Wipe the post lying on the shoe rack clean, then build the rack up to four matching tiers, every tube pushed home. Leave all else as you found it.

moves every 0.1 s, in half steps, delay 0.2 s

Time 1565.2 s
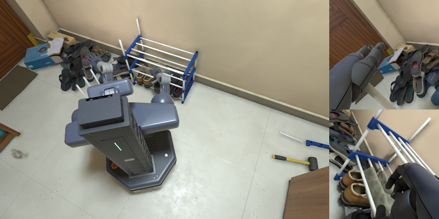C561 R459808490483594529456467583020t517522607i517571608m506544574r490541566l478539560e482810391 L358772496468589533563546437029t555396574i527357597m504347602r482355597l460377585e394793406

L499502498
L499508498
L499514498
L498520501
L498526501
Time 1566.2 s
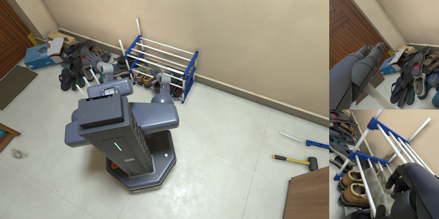C561 R459807490483594529456467583020t517522607i517571608m506544574r490541566l478539560e482810391 L358772496467587535562548438029t555396574i527357597m504347602r482355597l460377585e394794405

L494562502
L494566502
L494568502
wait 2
L492544499
L490524497
L492508499
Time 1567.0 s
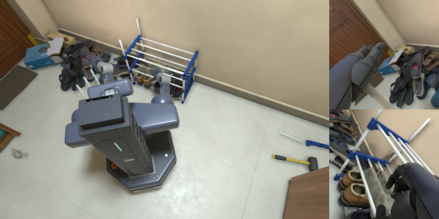C561 R459807490483594529456466583020t517522607i517571608m506544574r490541566l478539560e482810391 L358772496467588535562548438029t555396574i527357597m504347602r482355597l460377585e394794405

L496492501
L497474500e509490508
L498460497
L500470497
hold
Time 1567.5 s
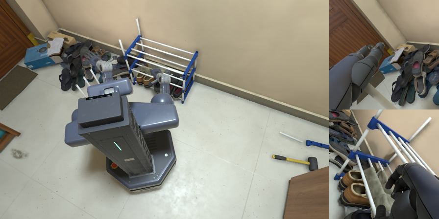C561 R459808490484594529456467583020t517522607i517571608m506544574r490541566l478539560e482810391 L357768496467588533562547437029t555396574i527357597m504347602r482355597l460377585e395792408

hold
L499498498
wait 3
L497498500
hold
hold
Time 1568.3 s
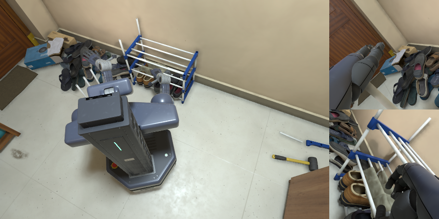C561 R459808490484594529456467583020t517522607i517571608m506544574r490541566l478539560e482810391 L357765496466588533562547438029t555396574i527357597m504347602r482355597l460377585e395790409

L500502500
hold
L499502498
hold
hold
L502510499
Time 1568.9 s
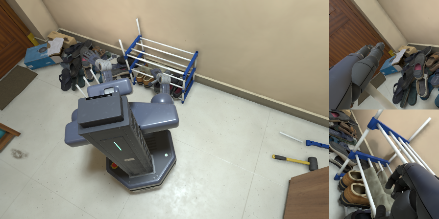C561 R459808490484594529456467583020t517522607i517571608m506544574r490541566l478539560e482810391 L356766496466588533562547438029t555396574i527357597m504347602r482355597l460377585e395790409

L504520499
L503522500
L500520500
L500516500
L500514500
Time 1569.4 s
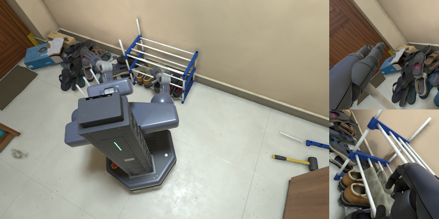C561 R459808490484594529456467583020t517522607i517571608m506544574r490541566l478539560e482810391 L357769496466588533562547438029t555396574i527357597m504347602r482355597l460377585e395792407

L499514498
L499518498
L498524501
L498532501
L496538501
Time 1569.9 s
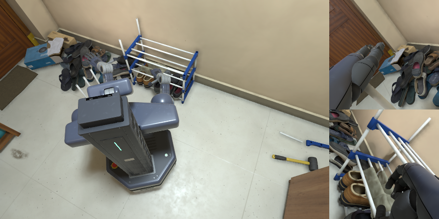C561 R459807490483594529456467583020t517522607i517571608m506544574r490541566l478539560e482810391 L357772496466588534562548438029t555396574i527357597m504347602r482355597l460377585e394793405

L496544501
L496544501
L496546501
L496548501
L496550501
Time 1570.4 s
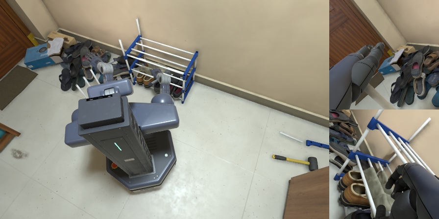C561 R459807490483594529456467583020t517522607i517571608m506544574r490541566l478539560e482810391 L357773496467588535562548438029t555396574i527357597m504347602r482355597l460377585e394794405

L494552499
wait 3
L494550502
L494552502
L493554500
hold
L493556500
L493558500
hold
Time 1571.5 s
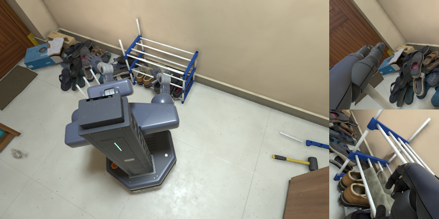C561 R459807490483594529456466583020t517522607i517571608m506544574r490541566l478539560e482810391 L357773496467588535562548438029t555396574i527357597m504347602r482355597l460377585e394794405

hold
hold
L493538500
L494520499
L496506498
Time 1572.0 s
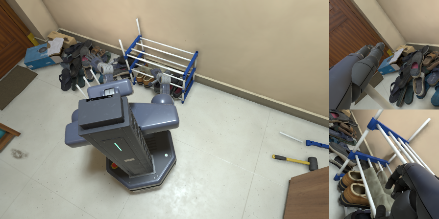C561 R459807490483594529456466583020t517522607i517571608m506544574r490541566l478539560e482810391 L357774496467588535562548438029t555396574i527357597m504347602r482355597l460377585e394794404

L499496498
L499492498
hold
L499502498
L499510498
